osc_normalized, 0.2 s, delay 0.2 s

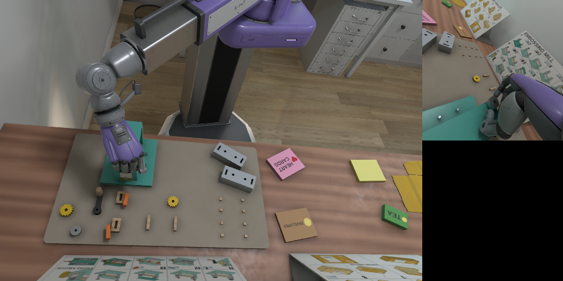R 504 -455 112, -1 -1 -100, 92 39 -1, 13, tips 17 25 104, 17 70 106, 6 36 86, -9 31 78, -18 32 70. Base. Camera 885 -458 766, -52 28 -81, 23 96 18

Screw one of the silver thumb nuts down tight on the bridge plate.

[0.009, 0.005, 0.000, -0.002, -0.011, 0.633, 0.71, 0.000, 0.000, 0.000, 0.000, 0.000, 0.000, 0.000, 0.000, 0.000, 0.000, 0.000, 0.000, 0.000, 0.000, 0.000, 0.000, 0.000, 0.000]
